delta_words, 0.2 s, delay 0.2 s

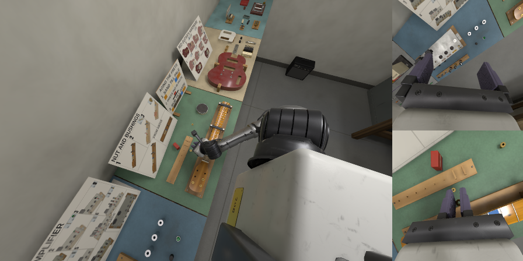R -4 790 257, -49 79 37, 59 -1 81, 13. L -261 356 -362, -18 95 25, 93 8 36, 94. Base. Head -69 66. Camera 890, 0 91 41, 100 0 0

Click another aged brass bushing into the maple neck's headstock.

R left 4 up 3 near 97 tipaway 0 close 13 L right 0 B500500500 E500500
